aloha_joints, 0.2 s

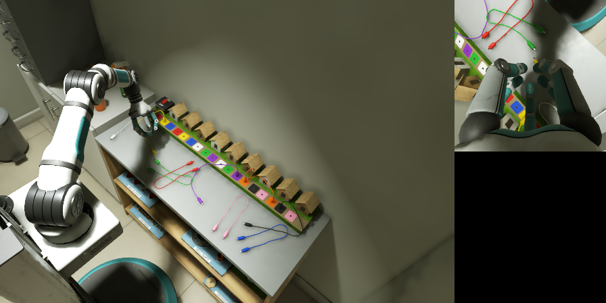R joints -38 63 65 -19 77 -30, 562 290 127, -12 -50 -85, 20 83 -52, 28, tips 0 -22 147, 21 -7 147, 13 18 147, -13 17 146, -21 -7 147. Torso joints 774. Base. Camera 17 -603 1203, 51 39 -77, 66 -75 6
[-0.662, 1.102, 1.142, -0.336, 1.352, -0.520, 0.17, 0.000, -0.022, 0.147, 0.021, -0.007, 0.147, 0.013, 0.018, 0.147, -0.013, 0.017, 0.146, -0.021, -0.007, 0.147, 0.774, 0.000, 0.000, 0.000]

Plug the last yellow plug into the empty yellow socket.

[-0.663, 1.101, 1.146, -0.338, 1.348, -0.515, 0.18, 0.000, -0.022, 0.147, 0.021, -0.007, 0.147, 0.013, 0.018, 0.147, -0.013, 0.018, 0.146, -0.021, -0.007, 0.147, 0.774, 0.000, 0.000, 0.000]
